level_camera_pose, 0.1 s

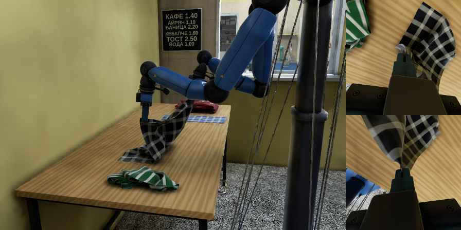R 87 281 1403, -30 95 0, -56 -18 81, 3. L -134 326 1236, -13 99 8, -7 -9 99, 2. Base. Camera 1359, 0 25 97, 100 2 0
R522570601470595500444482581003 L466581559487599508493491599002 B500500500

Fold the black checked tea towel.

R519566602465594501444478580000 L462573558482598510481487597000
